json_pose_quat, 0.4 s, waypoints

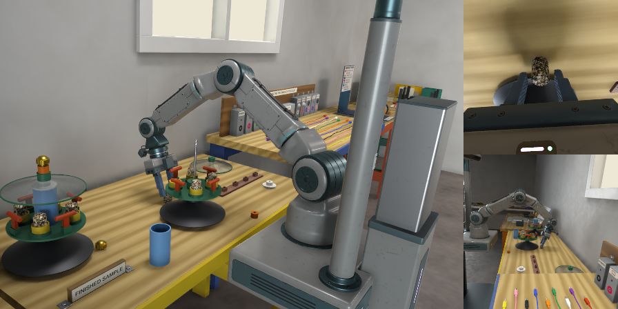R 596 -2 42, -34 -2 -94, 5 -100 1, 42. Base. Camera -296 884 570, 56 -78 -29, -80 -60 7
{"arm": {"position": [0.596, -0.002, 0.042], "rotation": [0.007, 0.984, 0.025, -0.174], "gripper": 0.042}, "base": [0.000, 0.000, 0.000]}

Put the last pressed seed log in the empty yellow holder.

{"arm": {"position": [0.597, -0.002, 0.044], "gripper": 0.024}}
